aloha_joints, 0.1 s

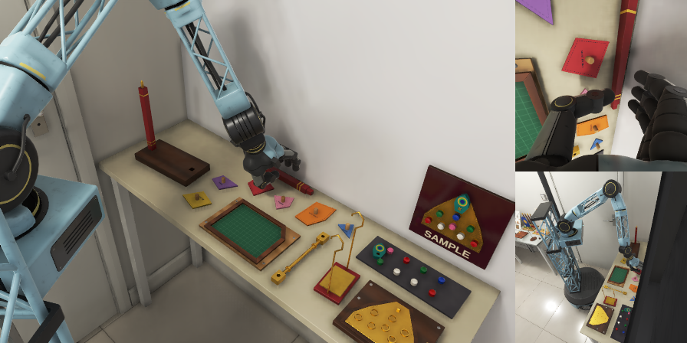R joints 7 57 -28 116 -47 -25 59, 652 -346 814, 40 -22 -89, 78 -43 46, 33, tips 0 10 160, 30 65 179, 0 67 178, -30 66 178. Torso joints 586. Camera -355 -544 1635, 77 19 -61, 25 -97 1
[0.126, 0.986, -0.488, 2.025, -0.821, -0.441, 1.038, 0.22, 0.000, 0.010, 0.160, 0.030, 0.065, 0.179, 0.000, 0.067, 0.178, -0.030, 0.066, 0.178, 0.586]

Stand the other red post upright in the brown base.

[0.126, 0.986, -0.488, 2.025, -0.821, -0.442, 1.037, 0.21, 0.000, 0.013, 0.158, 0.030, 0.068, 0.178, 0.000, 0.069, 0.178, -0.030, 0.069, 0.178, 0.586]
